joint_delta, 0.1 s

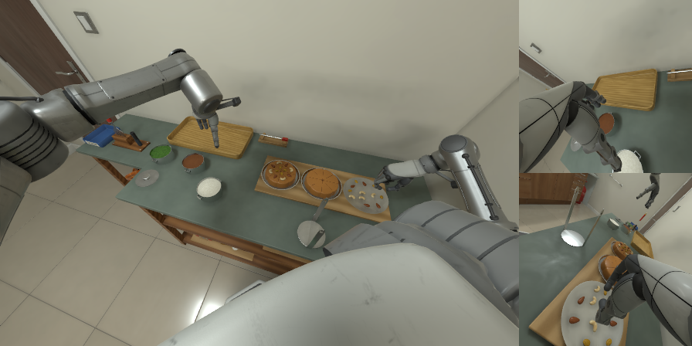R joints -30 46 48 104 94 -97 -70, 235 -650 928, 1 1 -100, 64 77 1, 8, tips 17 33 122, 18 68 124, 6 47 80, -10 43 71. L joints 90 20 -71 76 -125 81 -105, 663 -121 1090, 0 0 -100, -100 0 0, 104, tips 9 10 133, 25 -112 135, 7 -113 135, -11 -113 131. Torso joints 811. Base. Camera 122 -38 1504, 56 -29 -78, -46 -89 0

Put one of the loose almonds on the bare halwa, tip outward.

R515505465458495488424499t500501500i499500500m500500500r500500500 L500500500499500500500500 B500500500
